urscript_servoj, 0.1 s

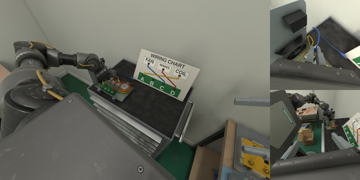R joints 67 42 -31 133 -65 32 -91, 348 -85 408, -26 87 -42, 95 30 3, 110. L joints 50 79 -77 114 -42 -58 -36, 473 581 84, 54 46 -70, 65 -76 0, 10. Torso joints 923. Base. Head 39 51. Camera 109 48 653, 49 40 -78, 63 -78 0
servoj([1.1750, 0.7256, -0.5464, 2.3293, -1.1345, 0.5630, -1.5851]) # right
rq_move(0) # right
servoj([0.8670, 1.3776, -1.3354, 1.9838, -0.7376, -1.0088, -0.6283]) # left
rq_move(232) # left
set_torso([0.923])
set_base([0.000, 0.000, 0.0000])
set_head([0.6810, 0.8884])

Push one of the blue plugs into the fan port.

servoj([1.1753, 0.7254, -0.5461, 2.3306, -1.1342, 0.5626, -1.5837]) # right
servoj([0.8612, 1.3824, -1.3384, 1.9945, -0.7314, -1.0156, -0.6261]) # left
rq_move(254) # left
set_head([0.6801, 0.8873])
